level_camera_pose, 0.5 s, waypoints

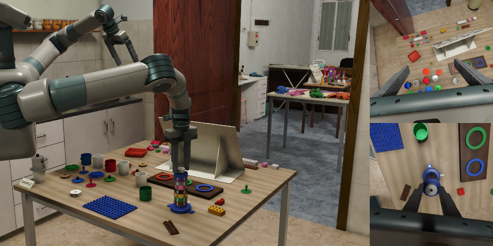R -13 532 1484, 0 100 0, 80 0 60, 44. L -275 149 1913, 33 87 37, 75 0 -66, 128. Base. Camera 710, 0 23 97, 100 -1 0
R497633621500600500580500560044 L431537728533587537575500434128 B500500500

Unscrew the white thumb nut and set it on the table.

R497633621500600500585500553000
